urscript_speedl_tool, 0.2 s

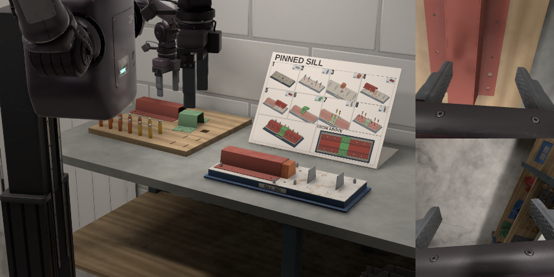R -23 345 1227, 0 100 0, 18 0 98, 110. L -143 652 2347, 0 100 0, 57 0 82, 78. Base. Camera 746, 0 33 94, 100 1 0

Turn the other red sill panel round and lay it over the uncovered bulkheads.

speedl(in_tool([0.006, -0.003, -0.001, 0.00, 0.00, 0.00]), a=5) # right
rq_move(0) # right
speedl(in_tool([0.039, -0.113, 0.018, -0.01, 0.01, 0.03]), a=5) # left
rq_move(75) # left
set_base([0.000, 0.000, 0.00])
